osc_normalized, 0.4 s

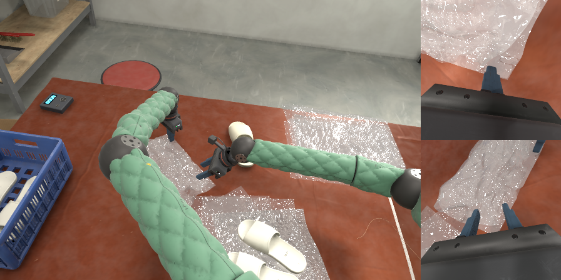R 730 464 67, 7 64 -76, 99 -12 0, 50. L 920 623 14, -5 -6 -100, 66 75 -7, 0. Camera -11 397 1004, 69 4 -72, 13 -99 7

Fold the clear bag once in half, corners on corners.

[0.008, -0.025, -0.051, 0.000, 0.000, 0.000, 0.70, -0.001, 0.001, 0.000, 0.000, 0.000, 0.000, 1.00]
